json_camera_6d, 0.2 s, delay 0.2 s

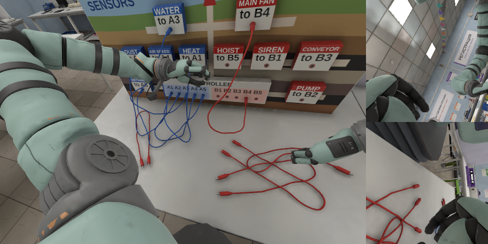R 295 81 397, -1 21 98, -94 32 -7, 7, tips 15 26 90, 15 54 91, 5 36 62. L 66 -107 415, 92 35 19, -26 18 95, 7, tips 15 -26 90, 15 -54 91, 6 -37 63. Base. Head 49 41. Camera 513, -16 -64 -75
{"right": {"position": [0.295, 0.081, 0.397], "rotation": [0.328, 0.925, -0.194, -0.945, 0.319, -0.074], "gripper": 0.007, "thumb": [0.015, 0.026, 0.090], "index": [0.015, 0.054, 0.091], "middle": [0.005, 0.036, 0.062]}, "left": {"position": [0.066, -0.107, 0.415], "rotation": [-0.296, 0.921, -0.255, -0.260, 0.179, 0.949], "gripper": 0.007, "thumb": [0.015, -0.026, 0.090], "index": [0.015, -0.054, 0.091], "middle": [0.006, -0.037, 0.063]}, "base": [0.000, 0.000, 0.000], "head": [0.851, 0.721]}

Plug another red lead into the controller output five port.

{"right": {"position": [0.295, 0.081, 0.396], "rotation": [0.327, 0.925, -0.194, -0.945, 0.319, -0.074], "gripper": 0.007, "thumb": [0.015, 0.026, 0.090], "index": [0.015, 0.054, 0.091], "middle": [0.005, 0.037, 0.062]}, "left": {"position": [0.065, -0.107, 0.414], "rotation": [-0.295, 0.921, -0.254, -0.261, 0.178, 0.949], "gripper": 0.007, "thumb": [0.015, -0.026, 0.090], "index": [0.015, -0.053, 0.092], "middle": [0.006, -0.037, 0.063]}, "base": [0.003, -0.023, 0.152], "head": [0.849, 0.721]}
